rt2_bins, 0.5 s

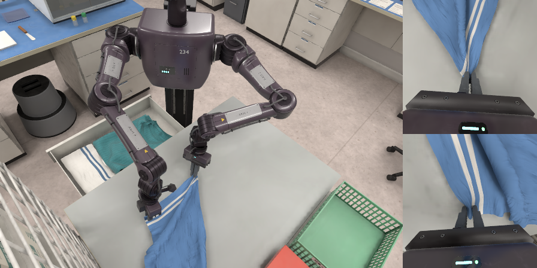R 624 -65 796, 18 -9 -98, 83 54 11, 12. L 434 104 816, 35 -8 -93, -50 -86 -12, 4. Base. Camera 985 83 1816, -61 4 -79, -3 100 7

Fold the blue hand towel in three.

0 131 130 128 129 127 128 240 128 128 128 128 128 128 255 128 128 128
